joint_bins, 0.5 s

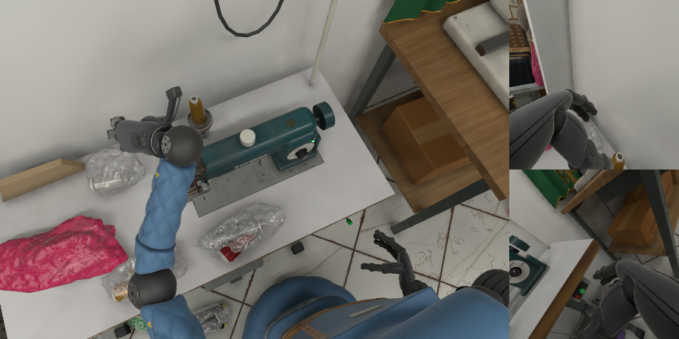R joints -58 0 1 128 23 0 73, 242 -225 755, 74 59 -31, 50 -80 -33, 96, tips 16 -13 122, 29 106 124, 6 107 125, -18 107 121. L joints 75 16 -39 86 3 -108 107, 704 218 1097, 60 -18 -78, -28 -96 0, 73, tips 17 -2 124, 28 -91 124, 6 -91 125, -13 -40 66. Torso joints 318. Camera 260 156 1826, 31 -15 -94, -42 -91 1

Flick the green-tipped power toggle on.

done
